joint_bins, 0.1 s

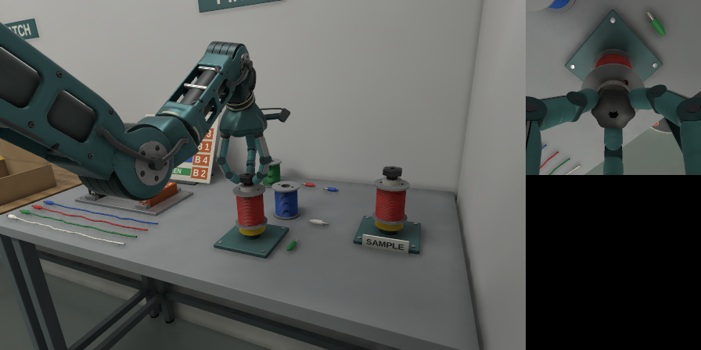R joints -15 40 82 10 -83 166, 614 164 155, 1 0 -100, -85 -52 0, 32, tips 0 -25 151, 21 12 151, -21 12 151. Torso joints 699. Base. Camera 152 -329 377, 68 66 -31, 68 -73 -6

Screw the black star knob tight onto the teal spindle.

128 128 128 128 127 128 32 128 120 131 138 134 133 119 135 133 128 128 128 128
